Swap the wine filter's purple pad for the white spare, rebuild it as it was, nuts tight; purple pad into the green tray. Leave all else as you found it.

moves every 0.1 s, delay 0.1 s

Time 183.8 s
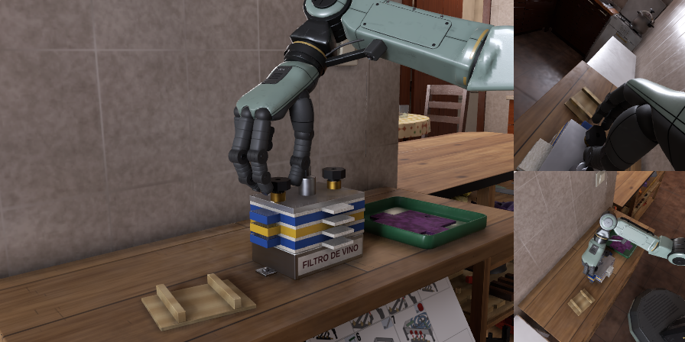C511 R505536427500600500423500437040t521527649i530586650m508586650r486548580e594497400

R499500501499473500500t499504500i500495500m500495500
Rt500504500i500495500m500495500
Rt500504500i500495500m500495500
R501499500t500504500i500500499m500495500
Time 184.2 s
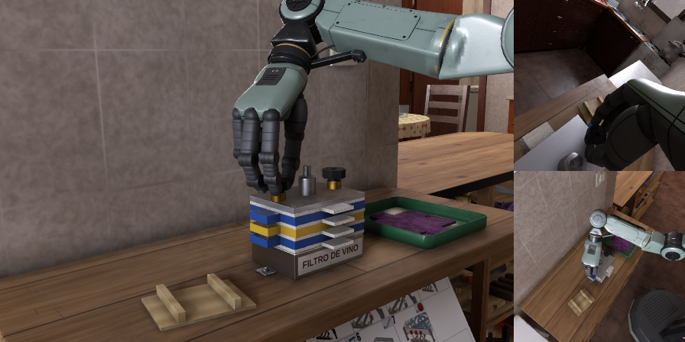C511 R505536428500600499444499417030t520531649i531580650m508580650r486548580e587491406

R501500500501501500500t501510497i499495498m500496498r500500499
R500500501500502500500t503524493i499488497m500490496r500500497
R500500500500515500500t504535487i498481495m499483492r500500496
R501499500500532500500t504530490i498484496m499486494
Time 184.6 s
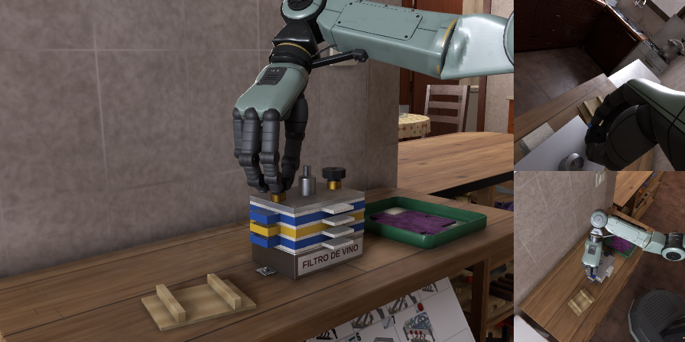C511 R505536428500600500441500419026t519534648i531579650m508578650r486548578e587491405

R501499499500540500500t504527491i497485496m499487495r500500497
R501499499500541500500t505530489i497484495m500486494r500500497
R501499500501540500500t506534487i497482494m500484493r500500497
R500499500501538500500t507536487i497481494m500483493r500501497
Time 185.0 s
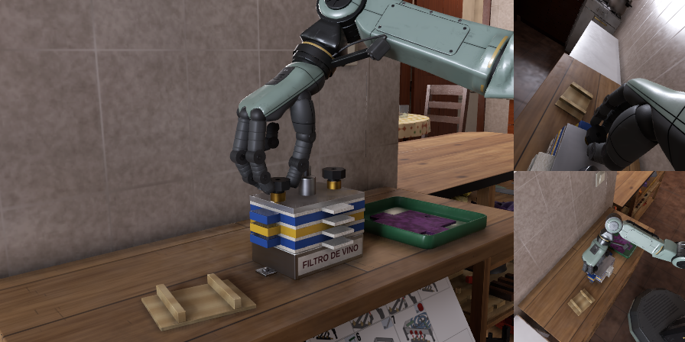C511 R505536427500600499406500466025t517534648i531578650m508578649r486548574e598500396

R501499499501536500500r500501497
R501499499501535500500t508532488i497483494m499484493r500501497
R500499500501534500500t509528490i497485495m499485494r500501497
R500499500501533500500t510532488i497483494m499483493
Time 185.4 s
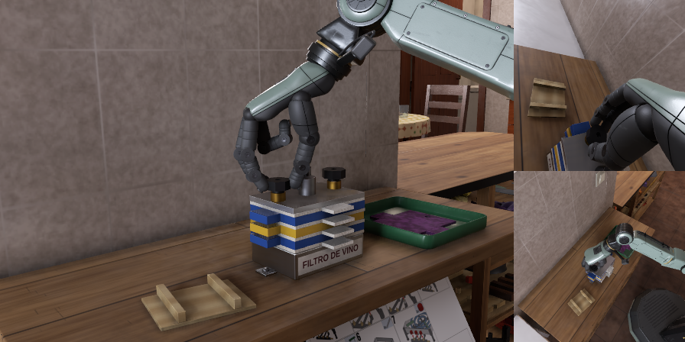C511 R505536427500600499404500526025t516534648i531578650m509578650r486550569e607506385

R501499500501533500500t510536486i497482494m499482492r500501498
R501499500500534500500r500502499
R500499500500534500500t511536486
R500499500500534500500
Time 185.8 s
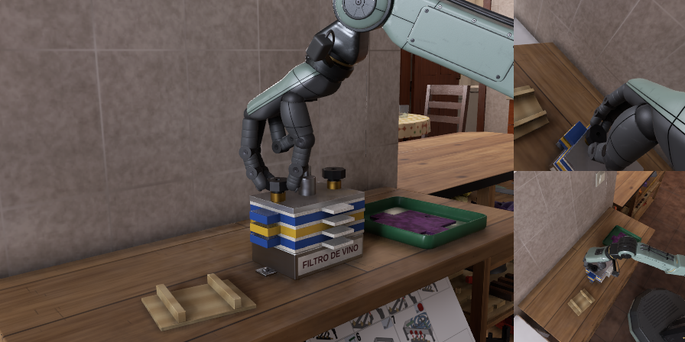C511 R505536427500600499424500565024t515534648i531577650m509578650r486552568e608507381

R501499500501530500500
R501499500501518499500
R500499500500506499500t514536486m498481492
hold
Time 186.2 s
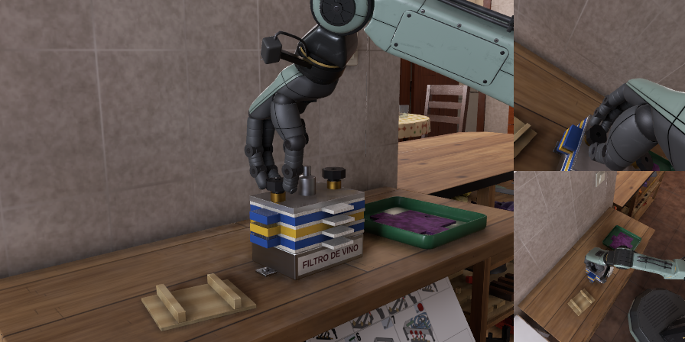C511 R505536427500600500450500587024t514534648i531577650m509578650r486552568e603505379

hold
R501499500
Rt515536486i497482494
hold
